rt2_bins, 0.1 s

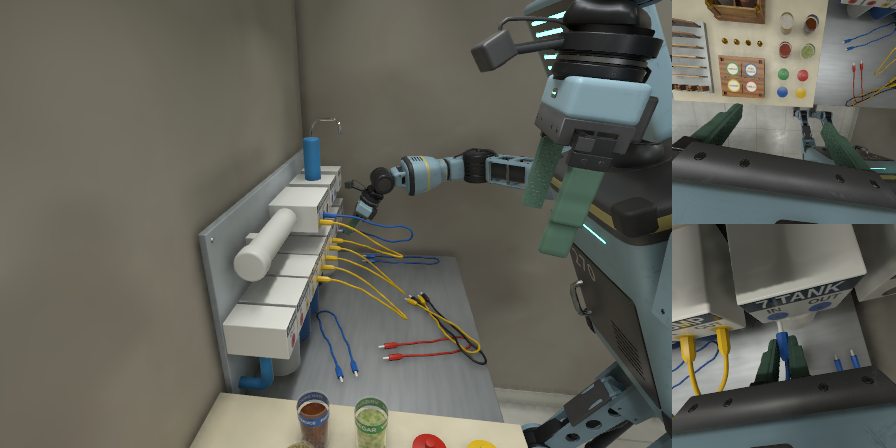R 645 -490 184, 53 0 -85, 0 -100 0, 13. L 355 331 561, 13 -2 -99, -17 -99 0, 110. Base. Camera 496 687 693, 15 -91 -38, -99 -15 -3

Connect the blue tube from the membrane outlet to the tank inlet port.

0 134 128 128 127 128 128 254 128 128 128 128 128 128 0 128 128 128
